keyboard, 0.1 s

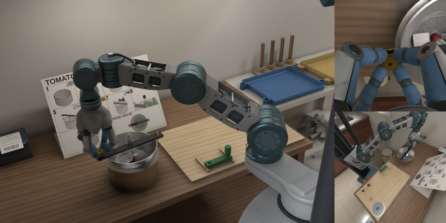R -252 707 955, 0 100 0, 93 0 -36, 20, tips 0 -19 157, 19 0 157, 0 20 157, -19 0 157. Camera 861, -3 52 85, 100 6 0

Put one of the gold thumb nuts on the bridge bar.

> x15
